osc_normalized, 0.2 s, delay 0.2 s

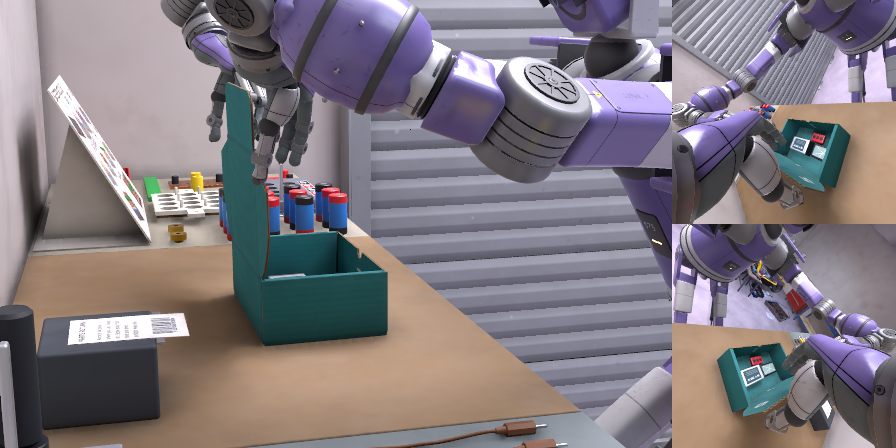R 591 -161 1041, 14 21 -97, -58 81 9, 69, tips 14 5 124, 21 89 125, 4 89 125, -13 90 122. L 587 134 1041, 15 -20 -97, 54 83 -9, 70, tips 15 -5 124, 21 -89 125, 4 -89 125, -13 -90 122. Base. Camera 767 1183 1197, -22 -95 -21, -97 23 -1

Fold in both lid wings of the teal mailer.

[-0.001, 0.037, -0.053, 0.000, 0.000, 0.000, -0.45, 0.000, 0.000, 0.000, 0.000, 0.000, 0.000, 0.000, 0.000, 0.000, 0.000, 0.000, 0.000, -0.001, -0.032, -0.058, 0.000, 0.000, 0.000, -0.45, 0.000, 0.000, 0.000, 0.000, 0.000, 0.000, 0.000, 0.000, 0.000, 0.000, 0.000, 0.000, 0.000, 0.000, 0.000]
